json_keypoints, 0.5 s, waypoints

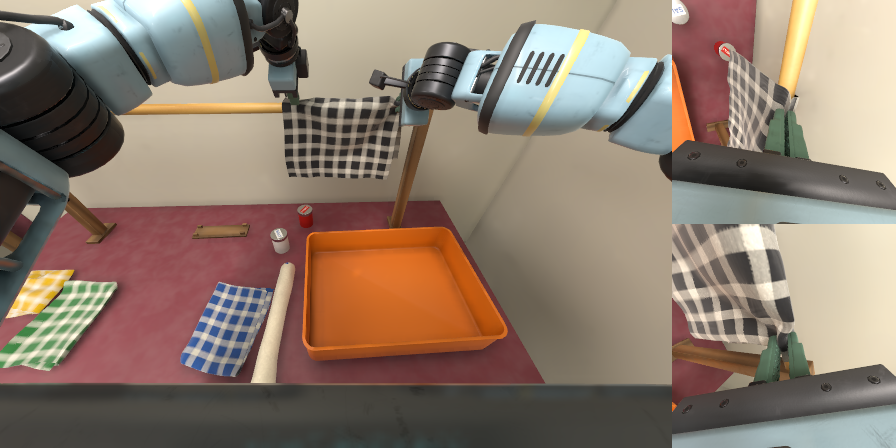R 703 -156 1254, 90 2 -44, 44 2 90, 11. L 704 100 1268, 61 -1 -79, 79 -1 61, 2. Base. Head 0 45. Camera 116 0 1430, 71 0 -70, 0 -100 0
{"right": {"points": [594.8, -157.9, 1306.8, 695.7, -156.0, 1240.0, 709.5, -155.6, 1268.2]}, "left": {"points": [630.7, 101.1, 1362.7, 713.1, 99.7, 1274.8, 695.4, 99.9, 1261.1]}, "base": [0.0, 0.0, 0.000], "head": [0.001, 0.782]}

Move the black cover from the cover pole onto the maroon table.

{"right": {"points": [579.7, -157.7, 1316.4, 680.4, -156.3, 1249.6, 693.0, -155.9, 1274.4]}, "left": {"points": [614.2, 102.9, 1367.5, 696.5, 101.9, 1279.3, 677.7, 102.1, 1265.0]}, "base": [0.0, -0.5, 0.000]}
